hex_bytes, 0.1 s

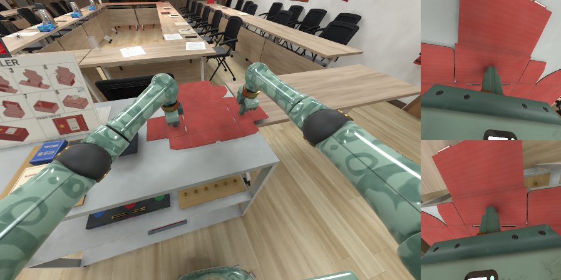R 154 421 559, -7 97 25, 26 26 -93, 0. L -158 421 472, -6 97 25, -26 -26 93, 0. Base. Head -8 48. Camera 437, 0 75 67, 100 0 0

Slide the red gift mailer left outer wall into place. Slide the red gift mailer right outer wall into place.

7FE8977DC80C8077FDFF080176A7D6800800800FFF800800800800800
